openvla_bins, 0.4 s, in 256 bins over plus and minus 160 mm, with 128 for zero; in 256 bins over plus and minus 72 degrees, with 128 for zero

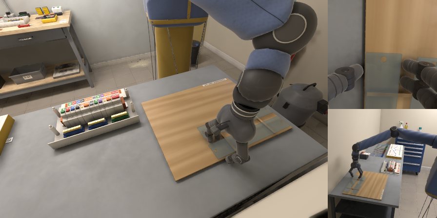R 195 129 491, 0 69 72, -38 -67 64, 60, tips 0 -42 177, 15 41 178, -15 40 178. Base. Camera 1337, -3 -70 -71

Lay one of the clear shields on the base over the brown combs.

128 128 128 128 128 128 84 128 133 127 128 124 128 128 123 128 128 128 128
